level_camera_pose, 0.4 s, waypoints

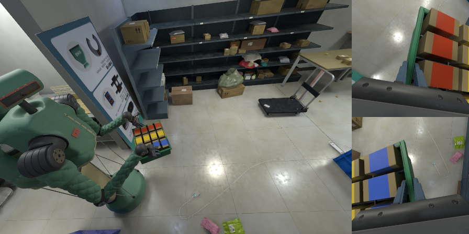R -244 976 514, 41 86 30, 36 15 -92, 17. L -431 975 824, 49 87 8, 39 -14 -91, 17. Base. Camera 1937, -7 72 69, 100 9 0
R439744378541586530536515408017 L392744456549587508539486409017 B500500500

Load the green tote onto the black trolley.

R437742381540585533537518409000 L393742454552585505537482409000 B572471498
